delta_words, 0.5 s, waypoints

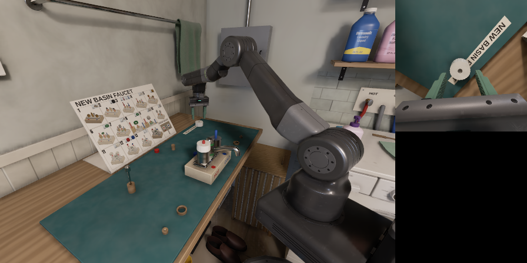R 6 376 1020, 0 100 0, -97 0 -24, 58. Base. Camera 441, 0 42 91, 100 0 0

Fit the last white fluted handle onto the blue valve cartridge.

R right 2 down 36 near 1 tipaway 0 B500500500
